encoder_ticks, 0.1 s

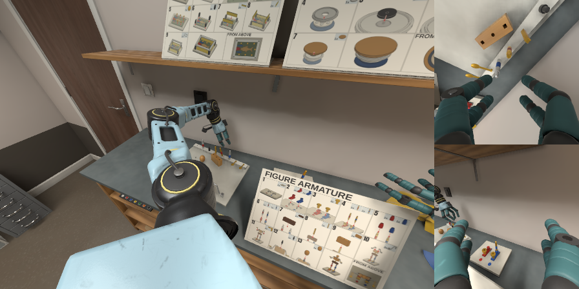R joints 68 -2 -53 42 -54 45 -167, 642 164 337, 21 98 -8, 98 -21 0, 112, tips 19 -66 131, 19 66 131, -19 66 131, -19 -66 131. L joints 95 103 -107 62 -65 67 30, 324 707 156, 37 -10 -92, 23 97 -2, 43, tips 18 30 131, 19 -29 131, -19 -30 131, -19 29 131. Torso joints 802. Base. Head 72 38. Camera 79 86 655, 24 75 -62, 95 -30 0
2826,2030,1441,2522,1433,2564,144,112,19,-66,131,19,66,131,-19,66,131,-19,-66,131,3125,3223,833,2757,1311,2811,2385,43,18,30,131,19,-29,131,-19,-30,131,-19,29,131,802,0,0,2048,2872,2484

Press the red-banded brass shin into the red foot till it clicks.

2826,2029,1442,2519,1433,2564,143,112,19,-66,131,19,66,131,-19,66,131,-19,-66,131,3188,3228,710,2704,1436,2775,2131,44,18,30,131,19,-30,131,-19,-30,131,-19,30,131,802,0,0,2048,2872,2484
